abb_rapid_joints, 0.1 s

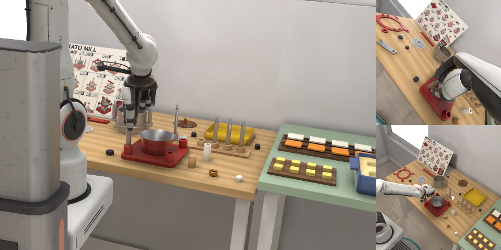R joints 22 -9 138 45 33 -88, 497 -63 129, 4 2 -100, 97 25 4, 27, tips 21 42 177, 34 91 178, 9 90 178, -14 57 94, -31 56 84. Torso joints 486. Base. Camera -944 -441 596, 95 13 -30, 16 -98 8
MoveAbsJ [21.8,-9.1,138.0,45.1,32.9,-88.0], vmax, fine, tool0;
g_MoveTo 27.1;
Set_thumb [21.5,42.1,176.8];
Set_index [33.6,90.5,177.8];
Set_middle [8.9,90.4,177.6];
Set_ring [-14.3,56.9,93.6];
Set_little [-30.7,56.1,84.0];
Set_torso [485.7];
Set_base [0.0,0.0,0.0];

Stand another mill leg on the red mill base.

MoveAbsJ [23.0,-10.6,133.6,36.2,38.3,-81.6], vmax, fine, tool0;
g_MoveTo 28.0;
Set_thumb [21.6,41.5,176.7];
Set_index [33.6,91.1,177.8];
Set_middle [8.9,90.2,177.7];
Set_ring [-14.4,57.7,92.8];
Set_little [-29.7,55.5,84.2];
